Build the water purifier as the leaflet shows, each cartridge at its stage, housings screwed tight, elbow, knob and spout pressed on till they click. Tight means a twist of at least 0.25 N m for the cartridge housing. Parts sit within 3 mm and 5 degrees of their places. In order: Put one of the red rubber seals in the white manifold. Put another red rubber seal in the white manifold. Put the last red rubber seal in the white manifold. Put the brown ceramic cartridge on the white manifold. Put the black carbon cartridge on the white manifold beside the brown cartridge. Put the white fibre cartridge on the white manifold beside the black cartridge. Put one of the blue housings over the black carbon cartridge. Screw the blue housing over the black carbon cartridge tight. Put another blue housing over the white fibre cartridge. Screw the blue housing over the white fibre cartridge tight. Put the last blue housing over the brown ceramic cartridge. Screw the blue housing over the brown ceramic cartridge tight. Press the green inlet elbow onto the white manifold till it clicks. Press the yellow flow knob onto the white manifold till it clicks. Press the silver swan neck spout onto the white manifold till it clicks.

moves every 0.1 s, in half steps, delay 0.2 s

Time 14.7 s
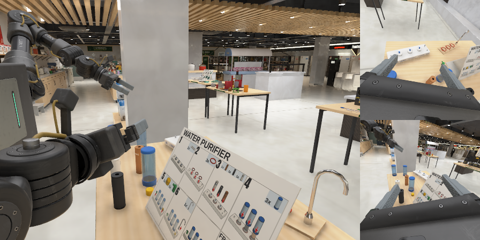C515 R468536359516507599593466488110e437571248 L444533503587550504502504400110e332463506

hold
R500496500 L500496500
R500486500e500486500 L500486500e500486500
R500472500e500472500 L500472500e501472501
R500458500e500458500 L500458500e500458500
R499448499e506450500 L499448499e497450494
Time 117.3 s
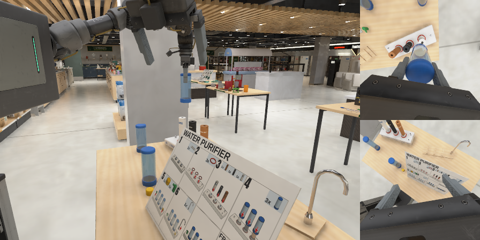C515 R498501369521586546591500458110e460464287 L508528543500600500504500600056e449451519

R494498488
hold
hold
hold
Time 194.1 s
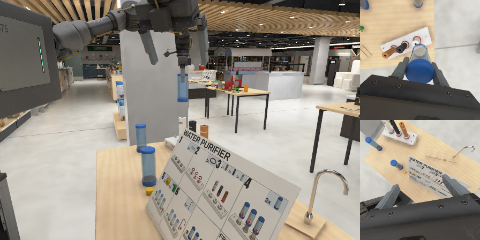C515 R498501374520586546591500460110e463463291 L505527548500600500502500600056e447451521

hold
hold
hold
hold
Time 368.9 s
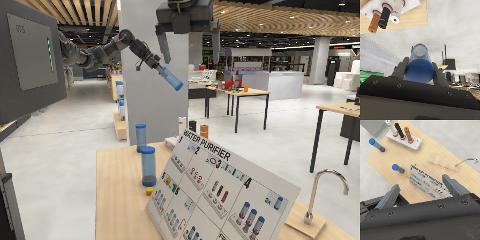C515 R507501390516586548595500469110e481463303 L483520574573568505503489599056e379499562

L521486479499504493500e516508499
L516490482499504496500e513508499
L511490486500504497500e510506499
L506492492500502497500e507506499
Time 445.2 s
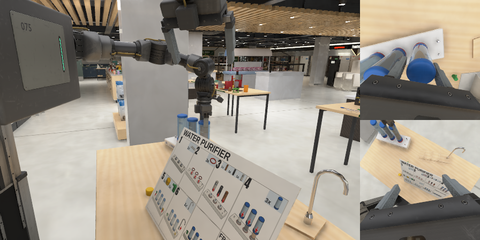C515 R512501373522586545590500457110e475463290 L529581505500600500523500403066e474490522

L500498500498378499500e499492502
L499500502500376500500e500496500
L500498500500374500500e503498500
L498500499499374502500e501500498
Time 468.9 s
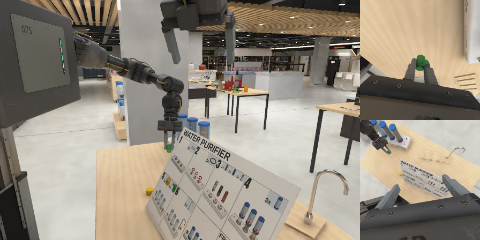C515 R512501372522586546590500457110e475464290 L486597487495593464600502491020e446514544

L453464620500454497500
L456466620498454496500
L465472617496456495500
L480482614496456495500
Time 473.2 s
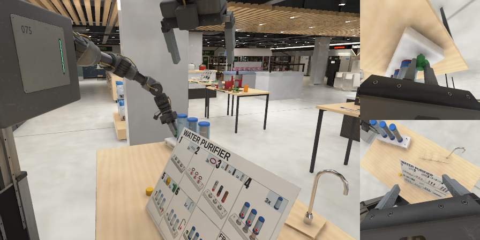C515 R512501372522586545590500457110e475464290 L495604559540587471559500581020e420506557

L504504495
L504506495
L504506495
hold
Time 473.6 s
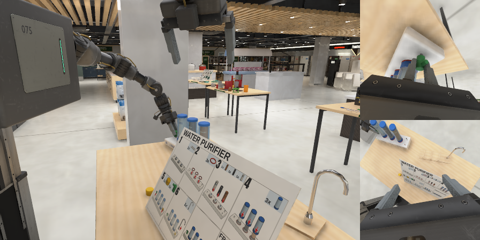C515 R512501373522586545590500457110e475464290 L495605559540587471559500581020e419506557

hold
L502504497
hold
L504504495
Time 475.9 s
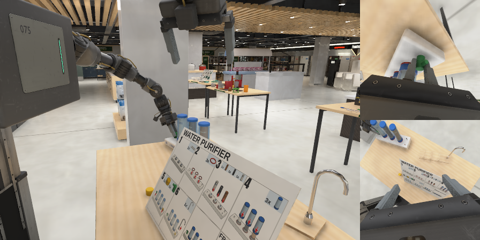C515 R512501372522586546590500457110e475464290 L495606559540587471559500581020e421508557

L500518497
hold
hold
L502504504500500500500
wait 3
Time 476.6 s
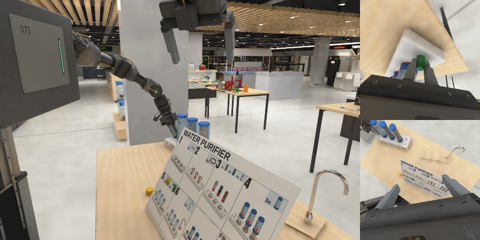C515 R512501372522586546590500457110e475464290 L495606559540587471559500581020e421508557

hold
L502500504
L502498504
hold
L502496504
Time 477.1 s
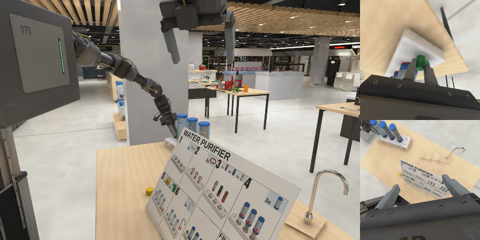C515 R512501372522586546590500457110e475464290 L495606559540587471559500581020e420508557

hold
hold
L500500500
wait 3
L502498501500500500516
hold
L502496504
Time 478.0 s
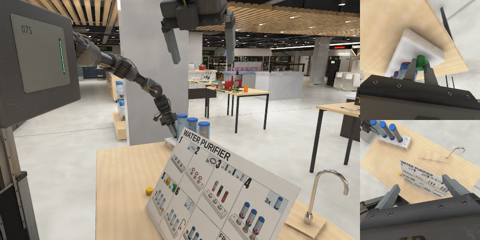C515 R512501372522586545590500457110e475464290 L495606559540587471559500581020e420508557

hold
L500498500
hold
hold
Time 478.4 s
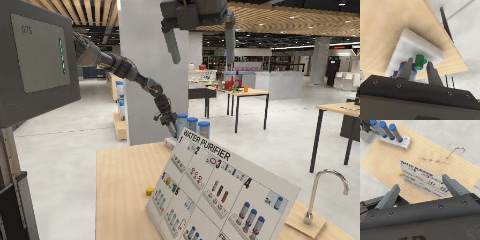C515 R512501372522586545590500457110e475464290 L495606559540587471559500581036e420507557

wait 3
L497500500
hold
hold
L500500500
hold
hold
L500492500
L498482499500502500500
L492468494502506497500
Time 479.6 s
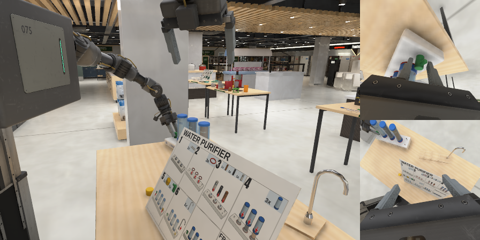C515 R512501372522586545590500457110e475464290 L495606559540587471559500581036e420507557

L481462488506514495500
L461464475512530491500
L439472461517546488505
L414486444523564483500
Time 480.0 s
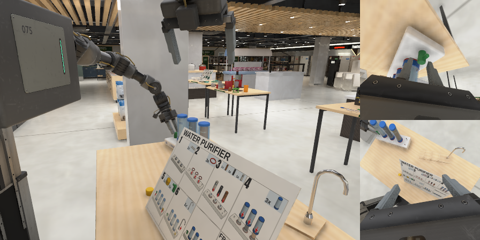C515 R512501373522586545590500457110e475464290 L493601558540587471563497578036e417503558

L400498433529578479503
L403506423531584476500
L415508414530588475500
L439510400528588474500
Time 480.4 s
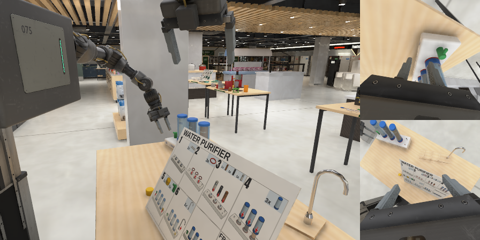C515 R512501373522586545590500457110e475464290 L478597548537587469587479544040e405494561

L464510389526588472503
L488510377526588472500
L503512371526588470504
L510512366526590470500
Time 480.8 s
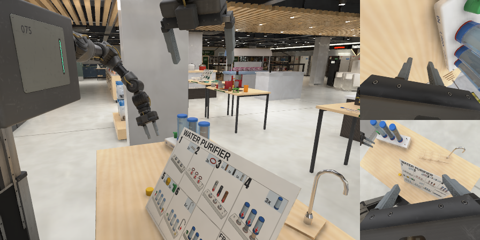C515 R512501372522586545590500457110e475464290 L465599528533588465589459481039e401491562

L510510366524588468500
L511510365523588467500e565560482
L510510366522588469503e574566473
L513510366521588466500e580570465
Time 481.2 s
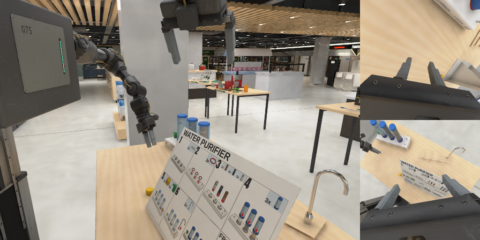C515 R512501372522586545590500457110e475464290 L466602502529588462549452427043e409501560

L510512369520588467500
L513510366520588465500
L511510365518588463500
L509510363517588462500
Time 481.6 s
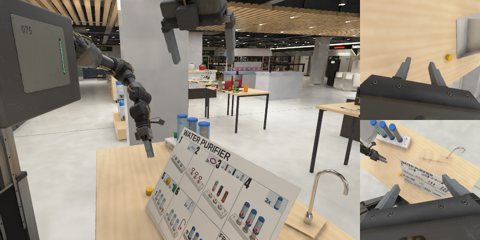C515 R512501372522586545590500457110e475464290 L468604475525588458486461409046e425514554

L511510372515584464503
L509508383513576467500e585544416
L507508402511564473500
L506504426507548478500
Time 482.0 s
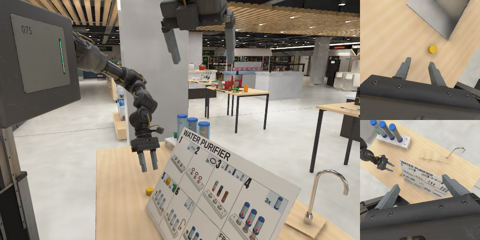C515 R512501372522586545590500457110e475464290 L471606447521587455427483434046e443529539

L503502454504530485500
L500502480502516494500
hold
L500500500500500500500
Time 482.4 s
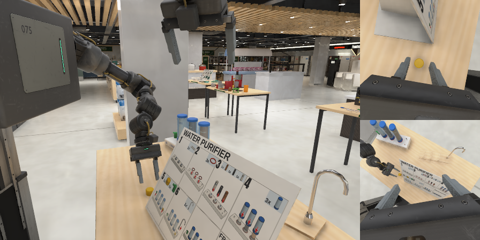C515 R512501372522586545590500457110e475464290 L472607431518587453407499463049e454534526

hold
hold
hold
hold
L498508499
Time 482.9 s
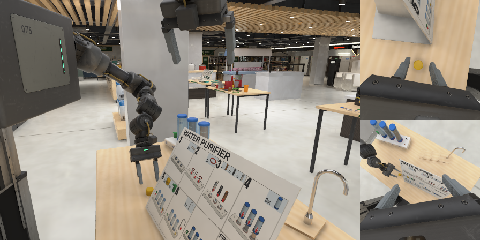C515 R512501372522586545590500457110e475464290 L472607431518587453406500465049e455534526

L500516500
L499528502
L499536502
L499538502
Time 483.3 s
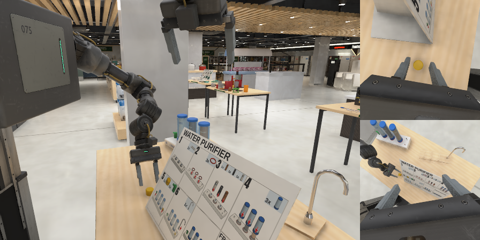C515 R512501372522586545590500457110e475464290 L472610431517587453406500465049e455535525

L499534502
L500522500
L500514500
hold
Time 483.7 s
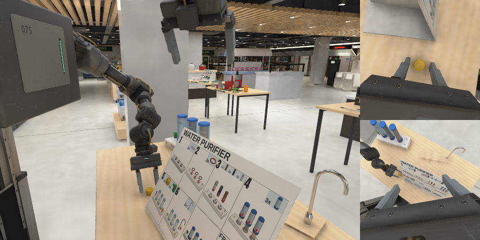C515 R512501372522586545590500457110e475464290 L472617431517587453406500465049e452539525

hold
hold
L500500500500500500464
hold
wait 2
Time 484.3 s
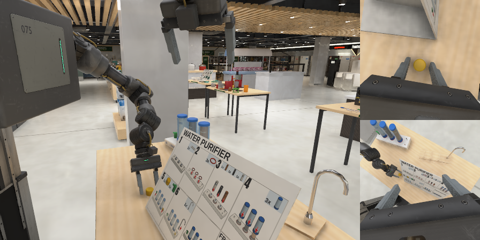C515 R512501372522586545590500457110e475464290 L472618431517587453406500465049e451540525

hold
hold
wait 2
L500492500
L503484502500498500500
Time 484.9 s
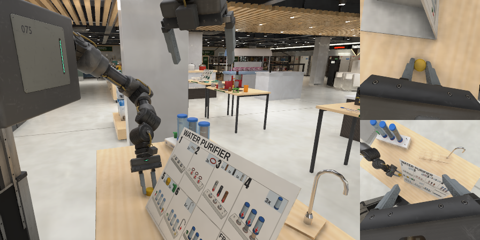C515 R512501372522586545590500457110e475464290 L472618431517587453406500465028e451540524

L515474514502490504500
L528470526505478506500
L550466543508464509500
L567466557510452510500
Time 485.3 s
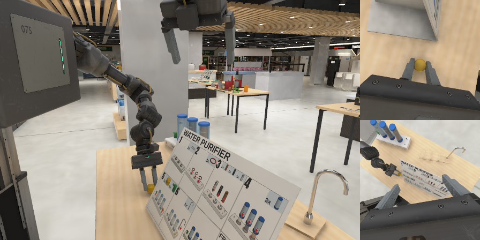C515 R512501372522586545590500457110e475464290 L474614433518587455408499461028e452538525

L583468572511440511500
L592474584513430510500
L600476590512426507500
L600476590510424503500e529462495
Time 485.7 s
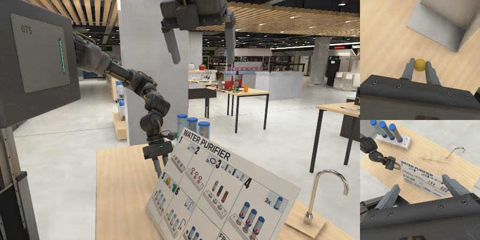C515 R512501372522586545590500457110e475464290 L488608445526591468428496431028e456531527

L598476589508424496500e526468492
L598476589508424493500
L598482589504426488500
L596490585503428487500
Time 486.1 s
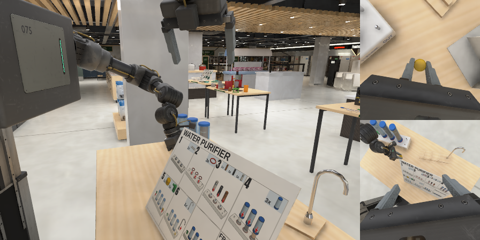C515 R512501372522586545590500457110e475464290 L508603463536593490473501404028e462523527

L585500576502436484500
L571506562499446484500
L549508545500462487500
L532506530500476490500
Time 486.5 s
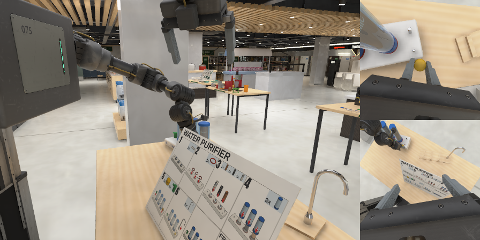C515 R512501372522586545590500457110e475464290 L526601479544589511520502402028e465522524

L515504514502488494500
L505502504500496497500
L500502500
hold
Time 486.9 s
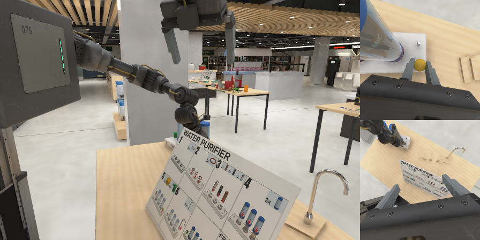C515 R512501372522586545590500457110e475464290 L532602485547587518535500406028e465523522

hold
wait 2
L502502501
L503504502
L503508502
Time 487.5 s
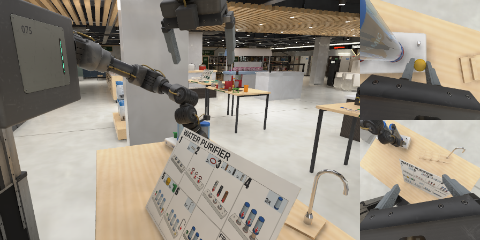C515 R512501372522586545590500457110e475464290 L532603485547587517535500406028e465523522

L500510500
L498512499
L499512502
L500512500
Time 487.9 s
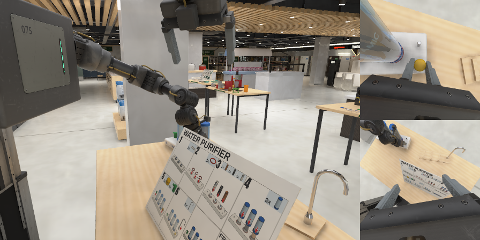C515 R512501372522586545590500457110e475464290 L532604485547587517535500406028e465524522

L500512500
L500512500
L500510500
L500512500
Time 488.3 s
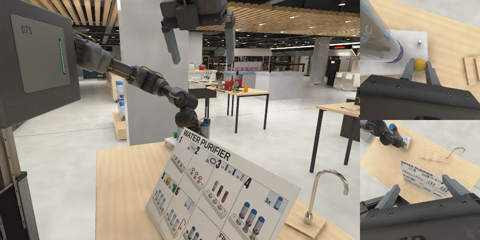C515 R512501372522586545590500457110e475464290 L532607485547587517535500406028e465525522

hold
L499508502500500500500
hold
hold
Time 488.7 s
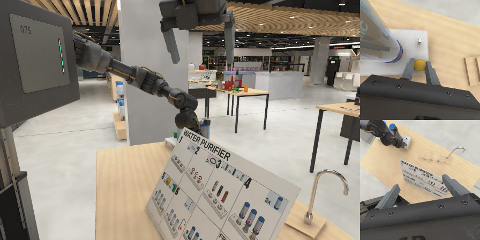C515 R512501372522586546590500457110e475464290 L532608485547587518535500406028e465526521

hold
L500504500
L500498500
hold
hold
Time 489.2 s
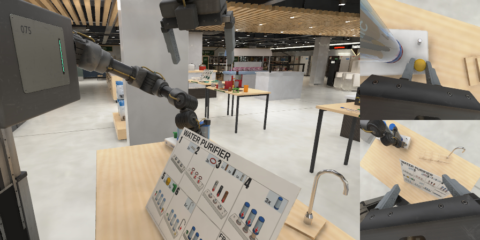C515 R512501372522586546590500457110e475464290 L532608485547587518535501406028e465526521

hold
L500498500500500500516
hold
hold
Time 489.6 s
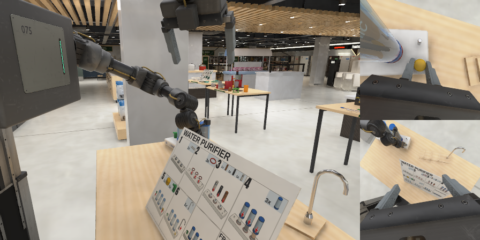C515 R512501372522586545590500457110e475464290 L532608485546587518535501406028e465526521

hold
L500498500
hold
hold
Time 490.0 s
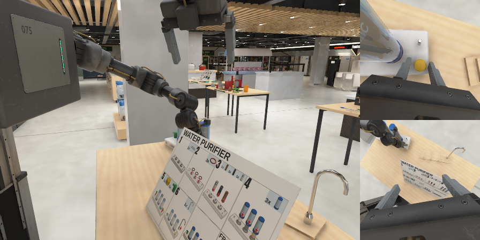C515 R512501372522586545590500457110e475464290 L532608485546587518535501406044e465526521

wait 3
L498492499
L498484499
L500468493500504500500
L501456483500508503503
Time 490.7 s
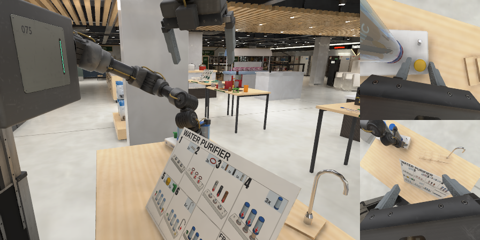C515 R512501372522586545590500457110e475464290 L532607485546587518535501406044e465525521

L501442466499516504500
L503434450501524506500
L515426438501532506495
L526422434501538508493
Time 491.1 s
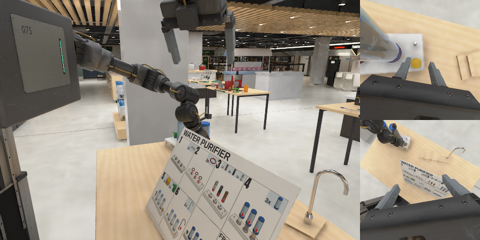C515 R512501373522586545590500457110e475464290 L532599482546587515529501404047e467522522

L543420445500542507500
L559418457498546506500
L572416472499546504500
L581412479498546503497
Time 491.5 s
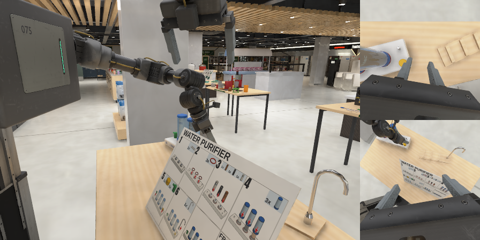C515 R512501372522586545590500457110e475464290 L537583469545589504504502400040e473513517

L585412485497546500500
L584416486497544498500
L573426488498538496500
L561436489498532496500
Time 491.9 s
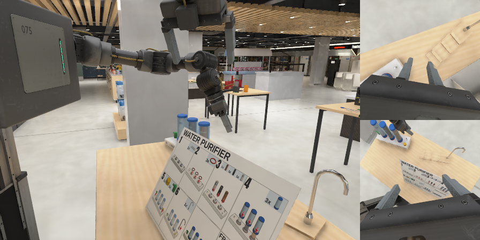C515 R512501373522586545590500457110e475464290 L553566465541590489472501404037e479502512

L542456495500524497500
L528470496500516497500
L513486500
hold
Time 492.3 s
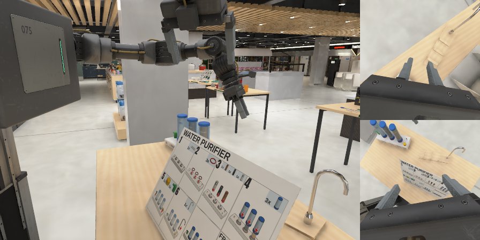C515 R512501372522586545590500457110e475464290 L566553463539589478451500413037e484492504

L500500500
hold
hold
B502500496
B506500484
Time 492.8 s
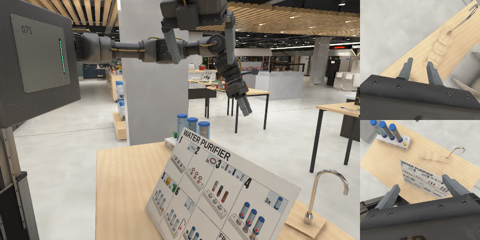C515 R512501372522586545590500457110e475464290 L568551462539589477448500415037e485490502

B513500467
R504502495 L505502494 B520499450
R505504489 B524499437
L505502489 B527498430
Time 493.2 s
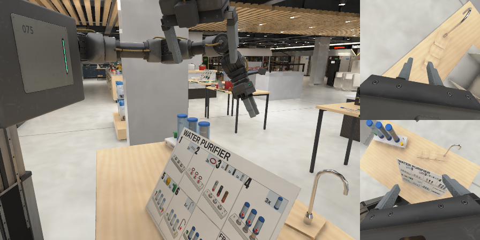C515 R513500365525586544588499452110e473464286 L574551452538589474443500418037e492490498

B528498429
L496496498 B526498433
B522498443
B517499456
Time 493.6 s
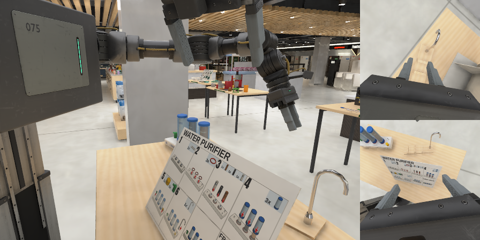C515 R515501337532586539577500436110e460464269 L592552410532589468428500431037e519490473

R498498506 L498498506 B511499474
L498498508
R499498510 L499498510
L497498510
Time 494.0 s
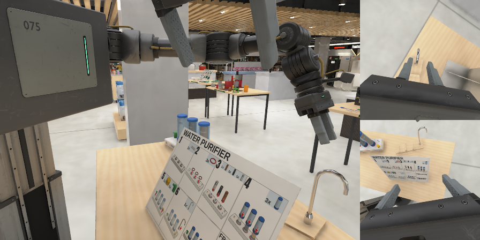C515 R514501322537586535569500428110e449464259 L598552386528589465421501439037e534490453

R499498504
hold
hold
hold
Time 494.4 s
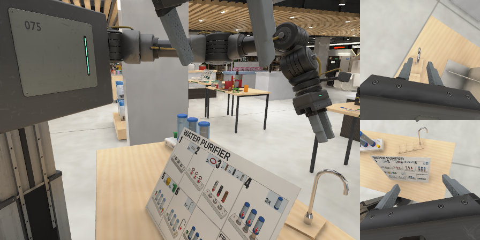C515 R513501324537586535569500428110e450464259 L597551388528589464421500439037e534490454

hold
hold
L499508502
L501520498498500499500
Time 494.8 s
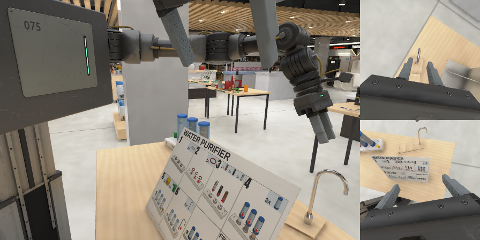C515 R514501323536586535569500428110e450464259 L597552387528589464421500439037e534490454

L501536496496500499500
L501546496497500497500
L500550500497500497500
L498550499497500497500
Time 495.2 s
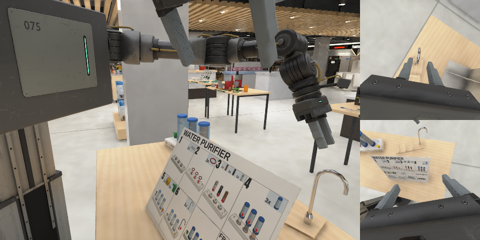C515 R514501323536586535569500428110e450464259 L597557387529588463421500439037e534493455

L500540500497500497500
L501528498
L500514500498500499500
hold
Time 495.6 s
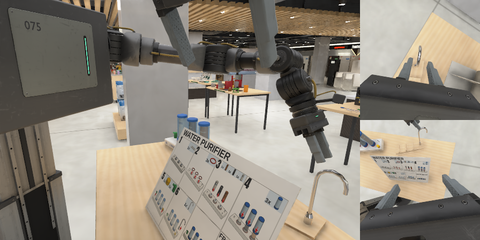C515 R514501323536586535569500428110e450464259 L598566387530587461421500439037e534500457

hold
hold
hold
hold
hold
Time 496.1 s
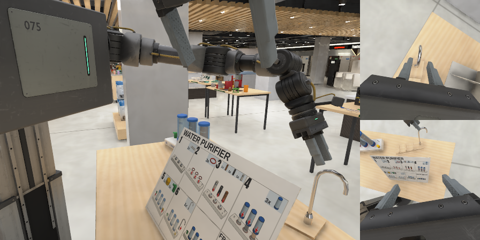C515 R514501323536586535569500428110e450464259 L597567387530587461421500439037e533501457

L501510498500498500500
L503524497500496500500
L506548495500494500500
L505564497
L502570499
L500562500
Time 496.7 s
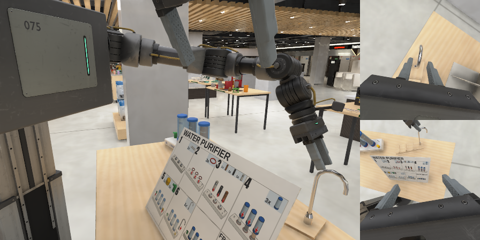C515 R514501323537586535569500428110e450464259 L598572386531587461422500437037e533504455

L500542500499498498500
L500524500
hold
hold
